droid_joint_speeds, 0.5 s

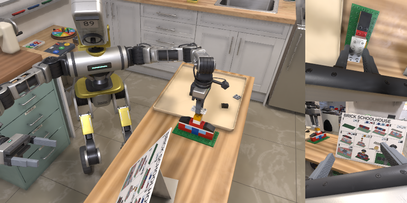R joints 93 46 -84 48 -12 66 -100, 640 -246 213, 40 91 -7, 87 -36 33, 110. L joints 110 49 -90 69 -83 109 67, 509 357 140, 0 1 -100, 72 -69 -1, 31. Torso joints 230. Base. Camera 1235 -91 818, -75 25 -61, 31 95 1

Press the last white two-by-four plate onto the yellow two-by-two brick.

[0.00, 0.00, 0.00, -0.01, 0.00, 0.00, 0.00, 0.00, -0.02, -0.04, -0.01, -0.06, 0.00, -0.03, -0.05, 1.00, -0.001, 0.000, 0.000, 0.000]
